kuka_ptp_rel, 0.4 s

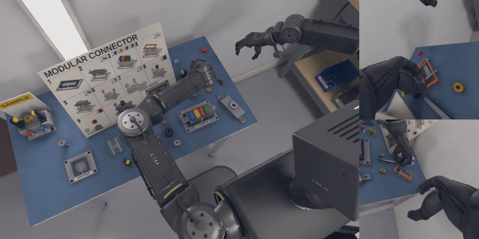R joints 111 68 -121 106 98 -40 -6, 522 -269 977, 0 0 -100, 76 65 0, 52, tips 13 7 104, 20 72 105, 5 72 105, -8 34 56, -18 33 51. L joints 76 12 -92 89 40 -63 55, 555 -82 904, 10 5 -99, -85 52 -6, 15, tips 12 -25 105, 20 -53 106, 5 -53 105, -8 -34 55, -17 -33 50. Torso joints 724. Base. Camera 151 245 1711, 30 -19 -94, -44 -90 4

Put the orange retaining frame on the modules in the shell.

R: PTP_REL {A1 -1.91, A2 -9.58, A3 1.98, A4 -4.22, A5 1.25, A6 1.22, A7 2.85}
R: GRIP(52.2)
L: PTP_REL {A1 5.25, A2 3.08, A3 3.07, A4 3.25, A5 9.89, A6 0.25, A7 -7.99}
L: GRIP(51.1)
L: SET_thumb({thumb_x -0.1, thumb_y 19.1, thumb_z 0.1})
L: SET_index({index_x 0.0, index_y -19.0, index_z 0.1})
L: SET_middle({middle_x 0.0, middle_y -18.6, middle_z 0.8})
SET_torso({t1 1.3})
